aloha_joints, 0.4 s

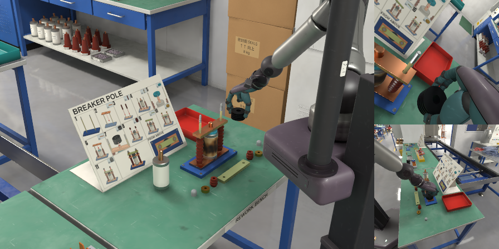R joints 40 62 36 98 -71 3 18, 594 -34 961, 0 1 -100, 91 42 0, 46, tips 15 14 124, 24 76 126, 7 75 125, -10 43 56, -22 42 51. Torso joints 857. Camera -733 795 1756, 80 -37 -48, -42 -91 1
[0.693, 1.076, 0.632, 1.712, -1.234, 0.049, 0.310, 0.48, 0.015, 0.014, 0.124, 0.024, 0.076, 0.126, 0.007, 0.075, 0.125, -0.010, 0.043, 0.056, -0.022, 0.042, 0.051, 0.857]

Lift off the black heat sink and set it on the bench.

[0.531, 1.300, 0.354, 1.519, -1.196, -0.180, 0.288, 0.33, 0.017, 0.037, 0.120, 0.023, 0.064, 0.124, 0.006, 0.064, 0.122, -0.011, 0.043, 0.056, -0.021, 0.041, 0.052, 0.857]
